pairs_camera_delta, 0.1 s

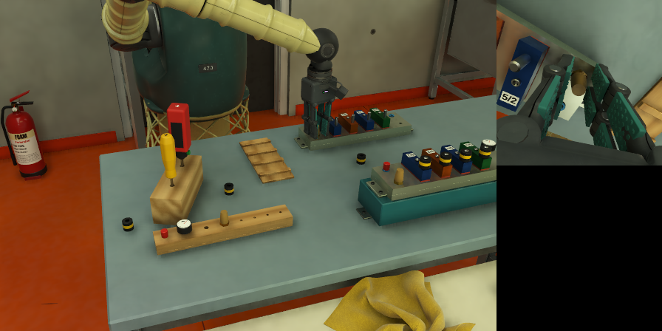R 187 -103 1350, 2 85 52, -87 28 -42, 24. Base. Camera 677, -2 -85 -52

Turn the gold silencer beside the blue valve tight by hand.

position x=+0 y=+0 z=+0 rotation rx=-0.6 ry=-23.5 rz=-14.3 | base forward=+0 left=+0 turn_left=+0.0
